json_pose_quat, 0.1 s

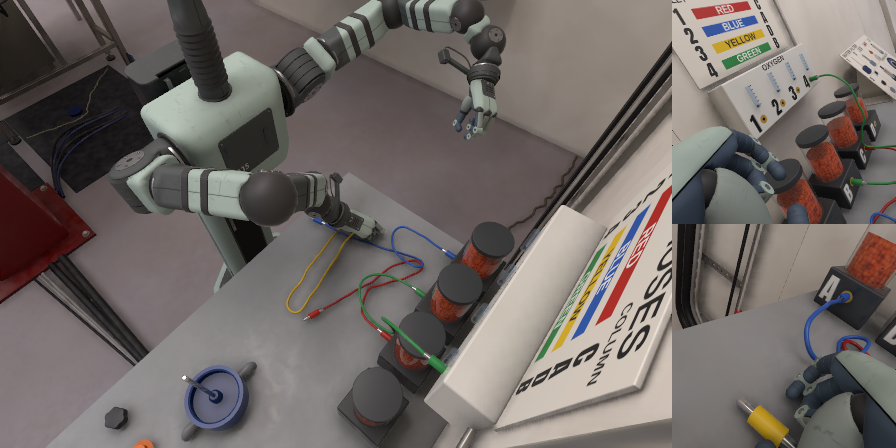R 352 146 0, -10 41 -91, 97 24 0, 26, tips 13 13 91, 13 65 91, 5 37 62, -8 34 55. L 467 302 284, -2 -53 -85, -76 57 -33, 14, tips 14 -21 90, 14 -58 92, 6 -36 63, -8 -34 55. Base. Camera 675 -316 861, -38 40 -83, 75 66 -3
{"right": {"position": [0.352, 0.146, 0.000], "rotation": [0.171, -0.603, -0.768, -0.134], "gripper": 0.026, "thumb": [0.013, 0.013, 0.091], "index": [0.013, 0.065, 0.091], "middle": [0.005, 0.037, 0.062], "ring": [-0.008, 0.034, 0.055]}, "left": {"position": [0.467, 0.302, 0.284], "rotation": [0.124, 0.397, -0.876, 0.245], "gripper": 0.014, "thumb": [0.014, -0.021, 0.090], "index": [0.014, -0.058, 0.092], "middle": [0.006, -0.036, 0.063], "ring": [-0.008, -0.034, 0.055]}, "base": [0.000, 0.000, 0.000]}

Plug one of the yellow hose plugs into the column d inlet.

{"right": {"gripper": 0.020, "thumb": [0.013, 0.017, 0.091], "index": [0.013, 0.060, 0.091], "ring": [-0.008, 0.034, 0.056]}, "left": {"position": [0.467, 0.303, 0.284], "index": [0.014, -0.059, 0.091], "middle": [0.006, -0.037, 0.062]}}
